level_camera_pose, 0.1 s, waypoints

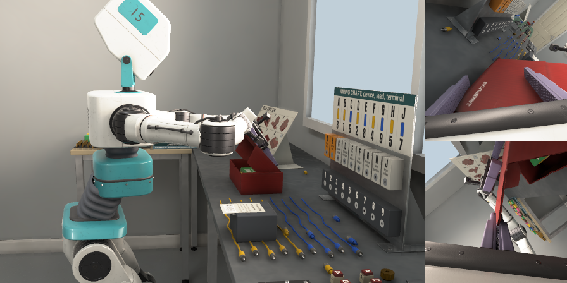R 92 201 1575, 1 14 99, -72 69 -9, 2. L 218 324 1640, 23 41 -88, -53 -71 -46, 126. Base. Camera 444, 0 16 99, 100 -1 0
R523550644501514599428569491002 L555581660523541412447429454126 B500500500

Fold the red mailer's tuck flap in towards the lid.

R524550645506514599427568495000 L555581662520541411444430456126 B497500492
